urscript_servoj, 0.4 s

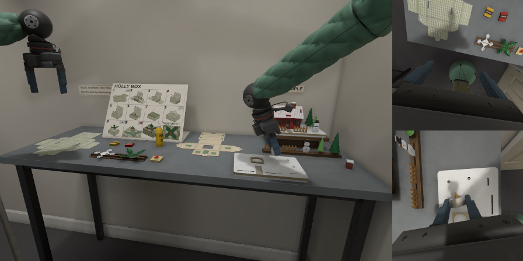R joints 65 61 -102 93 52 -70 127, 709 -554 63, 7 -39 -92, -98 -19 0, 36. L joints 37 51 -49 125 62 -103 59, 595 238 268, 0 0 -100, 0 -100 0, 110. Torso joints 930. Base. Camera -32 -415 334, 94 19 -28, 20 -98 0
servoj([1.1431, 1.0700, -1.7733, 1.6264, 0.9107, -1.2260, 2.2122]) # right
rq_move(172) # right
servoj([0.6464, 0.8910, -0.8625, 2.1861, 1.0796, -1.7935, 1.0357]) # left
rq_move(0) # left
set_torso([0.930])
set_base([0.000, 0.000, 0.0000])

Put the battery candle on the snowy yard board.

servoj([1.1254, 1.0583, -1.7721, 1.6077, 0.9025, -1.2112, 2.2182]) # right
rq_move(181) # right
servoj([0.6460, 0.8917, -0.8622, 2.1871, 1.0796, -1.7932, 1.0362]) # left
